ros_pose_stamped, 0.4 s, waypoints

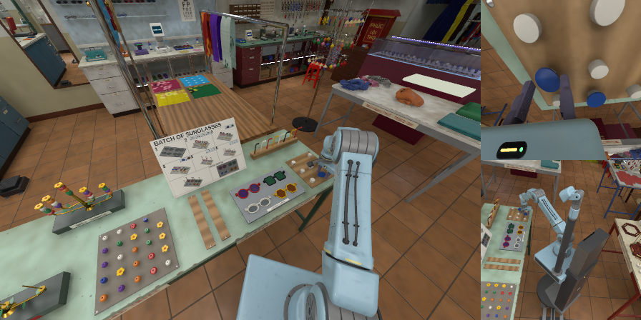R 690 -74 29, 0 0 -100, 71 70 0, 42. Base. Head 15 46. Camera 18 205 713, 67 18 -72, 26 -97 0
pose: {position: {x: 0.6896, y: -0.0743, z: 0.0286}, orientation: {x: 0.384, y: 0.923, z: -0.001, w: 0.002}}
gripper: {position: 0.0425}
base: {forward: 0.0000, left: 0.0000, turn_left: 0.000}
head: {pan: 0.258, tilt: 0.802}

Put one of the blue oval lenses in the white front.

pose: {position: {x: 0.6897, y: -0.0744, z: 0.0280}, orientation: {x: 0.384, y: 0.923, z: -0.001, w: 0.002}}
gripper: {position: 0.0325}
head: {pan: 0.256, tilt: 0.802}
